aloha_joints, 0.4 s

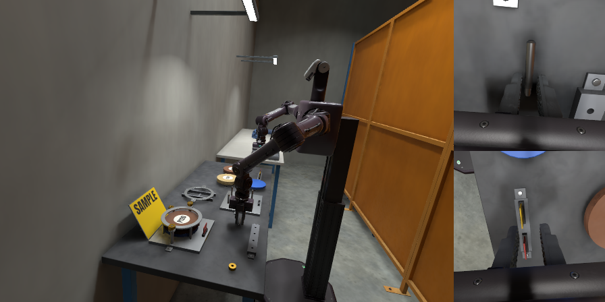R joints 109 75 -128 128 -71 -8 50, 337 -301 156, 0 0 -100, 100 0 0, 25. L joints 81 64 -123 103 -50 -12 35, 375 333 14, 0 -1 -100, -100 1 0, 18. Torso joints 863. Base. Camera 281 1320 624, 18 -95 -25, -98 -20 7
[1.414, 1.122, -2.149, 1.792, -0.868, -0.210, 0.603, 0.16, 1.902, 1.307, -2.233, 2.232, -1.245, -0.140, 0.873, 0.23, 0.863, 0.000, 0.000, 0.000]

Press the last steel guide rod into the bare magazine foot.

[1.413, 1.121, -2.148, 1.792, -0.868, -0.211, 0.604, 0.00, 1.902, 1.307, -2.233, 2.233, -1.245, -0.140, 0.874, 0.23, 0.863, 0.000, 0.000, 0.000]
